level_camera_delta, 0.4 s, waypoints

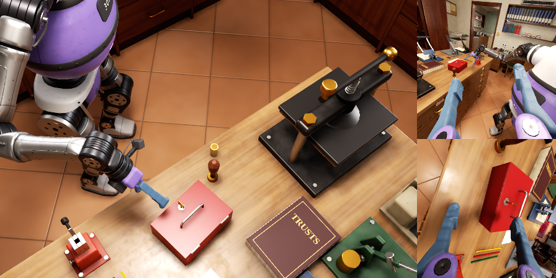R -111 1060 468, 53 83 -14, 63 -50 -59, 100. L 38 787 1103, -46 7 -89, -82 -43 39, 100. Camera 1161, 3 86 52, 100 -4 0

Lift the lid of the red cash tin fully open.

R540532487501501501500 L500500500
